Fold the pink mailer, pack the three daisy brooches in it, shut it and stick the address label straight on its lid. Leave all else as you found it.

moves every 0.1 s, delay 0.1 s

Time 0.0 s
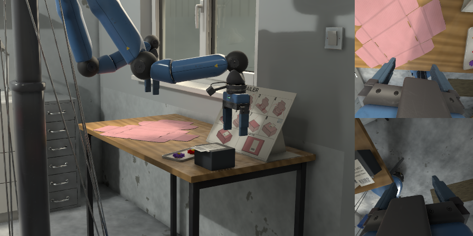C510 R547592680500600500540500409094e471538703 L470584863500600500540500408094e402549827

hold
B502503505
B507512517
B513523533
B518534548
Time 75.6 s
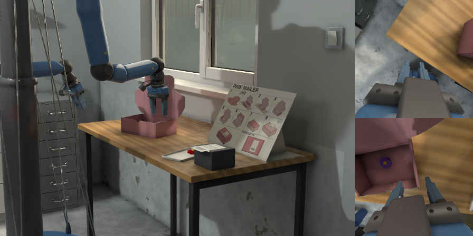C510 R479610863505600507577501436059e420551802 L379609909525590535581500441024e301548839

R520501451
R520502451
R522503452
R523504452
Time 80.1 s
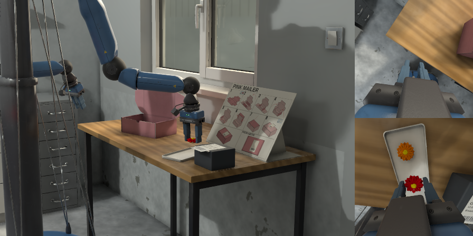C510 R516624783505600507576500436048e435548788 L379609909525590535581500441024e301548839

R496472508
R488474524
R481484540
R477493548
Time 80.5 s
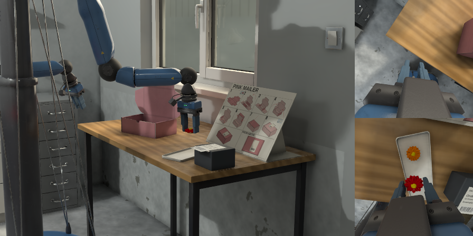C510 R511613793506600506576500435048e428550791 L378609909525590536581500441024e301548839

R477496550
R476497550
R476498549
R476498549
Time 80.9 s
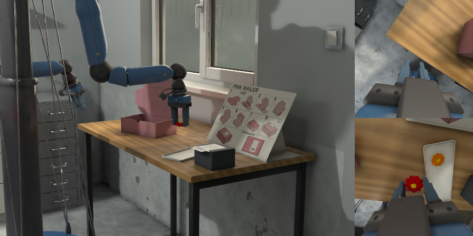C510 R501612815505600506576500435048e419552794 L378609909525590535581500441024e301548839

R476497550
R476497550
R476498550
R475498549
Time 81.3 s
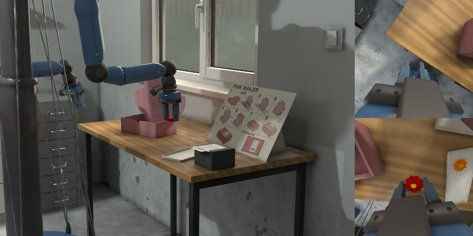C510 R491611834506600506576500435048e416552795 L378609909525590535581500441024e301548839

R474498549
R472499547
R470499546
R469500546
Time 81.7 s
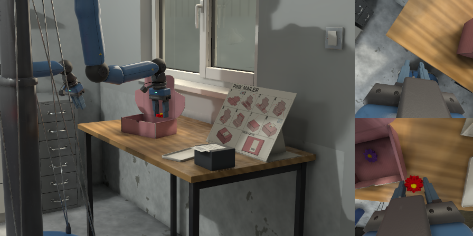C510 R478610857506600506576500435048e416552798 L378609909525590535581500441024e301548839

R468500545
R467500545
R467501545
R467500545
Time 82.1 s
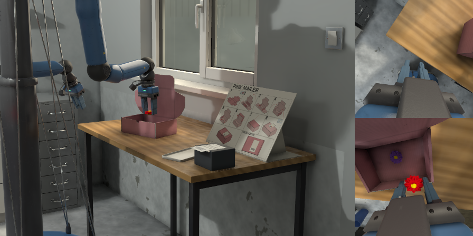C510 R463610876506600506576500435048e417551805 L378609909525590535581500441024e301548839

R468502543
R472511537
R479522529
R488533516
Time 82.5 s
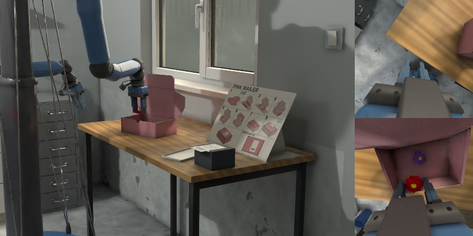C510 R451615892506600506576500435048e418549815 L378609909525590535581500441024e301548839

R496538506
R500536500
R501530499
R500524500
